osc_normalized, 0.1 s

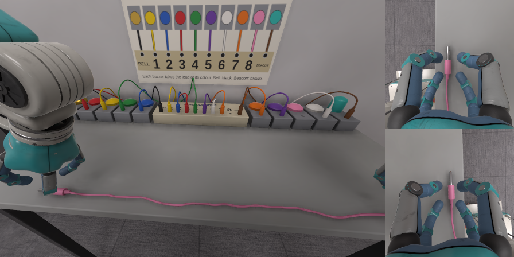R 281 -378 58, -5 -54 -84, -63 67 -39, 34, tips 0 -24 123, 24 0 123, 0 23 123, -24 0 124. L 329 278 57, 3 54 -84, 74 56 38, 35, tips 0 24 123, 24 0 123, 0 -24 123, -24 0 123. Base. Head 0 35. Camera 165 0 278, 82 0 -57, 0 -100 0

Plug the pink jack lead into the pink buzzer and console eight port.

[-0.010, -0.007, -0.008, -0.010, 0.006, 0.008, 0.46, 0.000, 0.000, 0.000, 0.000, 0.000, 0.000, 0.000, 0.000, 0.000, 0.000, 0.000, 0.000, -0.007, 0.000, -0.010, 0.008, 0.006, -0.005, 0.45, 0.000, 0.000, 0.000, 0.000, 0.000, 0.000, 0.000, 0.000, 0.000, 0.000, 0.000, 0.000, 0.000, 0.000, 0.000, 0.000, 0.000]
